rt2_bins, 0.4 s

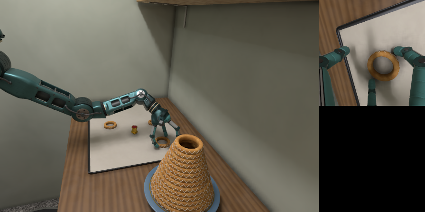R 611 -383 37, 11 -36 -93, -28 88 -38, 104, tips 0 -61 152, 52 30 152, -52 30 152. Base. Camera -3 -859 583, 68 60 -43, 68 -73 7

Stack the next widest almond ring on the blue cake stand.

0 128 128 126 128 128 128 78 128 128 128 130 130 128 125 130 128 128 128 128
